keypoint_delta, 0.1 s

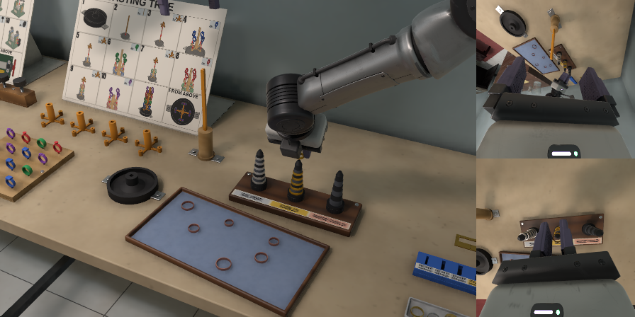R 120 534 808, 22 81 55, 93 -1 -37, 17. L -98 350 1042, 10 96 -25, 92 0 38, 94. Base. Camera 670, 0 57 82, 100 0 0

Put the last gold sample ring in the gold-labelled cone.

R500500501504501496496501500 L500500500 B500500500
